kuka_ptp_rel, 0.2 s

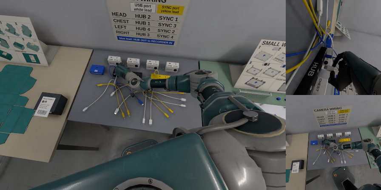R joints 41 30 -86 77 -51 -36 49, 633 -54 68, 85 -29 -45, 38 91 14, 5, tips 18 32 107, 20 59 109, 6 45 62, -10 43 56, -22 42 51. Torso joints 843. Base. Head -18 65. Camera 111 -21 742, 39 -13 -91, -31 -95 0

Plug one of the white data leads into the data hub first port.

PTP_REL {A1 0.17, A2 -0.81, A3 0.11, A4 -0.77, A5 0.29, A6 0.13, A7 -0.29}
GRIP(0.0)
